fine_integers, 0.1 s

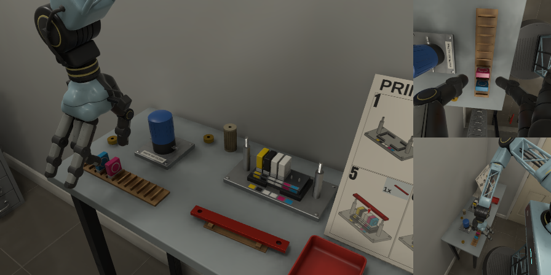R 430 -88 87, 5 -1 -100, -99 12 -5, 55, tips 0 -40 176, 30 123 159, 0 38 178, -30 124 157. Camera -22 -605 536, 71 42 -56, 47 -88 -6
42966,-8846,8653,-20615,23251,-643,5484,0,-4043,17589,3034,12277,15878,0,3772,17789,-3034,12427,15692

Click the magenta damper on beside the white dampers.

42970,-8712,6442,-20615,23252,-643,4723,0,-3543,17589,3034,12525,15636,0,3272,17788,-3034,12385,15760
